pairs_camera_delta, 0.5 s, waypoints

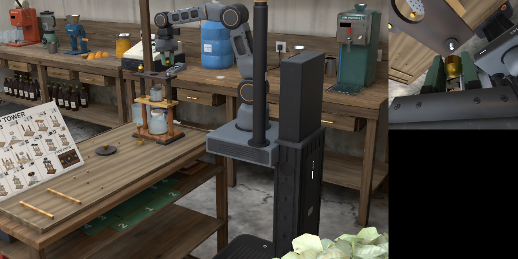R -121 -308 2129, 6 96 25, 95 -13 27, 27. Base. Camera 833, -4 -94 -34

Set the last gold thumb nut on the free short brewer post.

position x=-1 y=+14 z=+4 rotation rx=-0.6 ry=+0.1 rz=-0.1 grip=-27 | base forward=+0 left=+0 turn_left=+0.0
